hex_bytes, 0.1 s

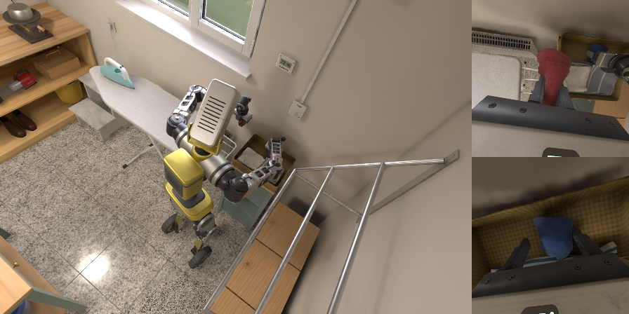R 500 1349 1037, 20 94 28, 82 0 -57, 84. L 243 1112 1077, 20 95 24, 77 0 -64, 20. Base. Camera 2195, 14 80 58, 98 -18 0

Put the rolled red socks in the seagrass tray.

8257F379A8007F37FF3BC800800800800800800D4B800800800
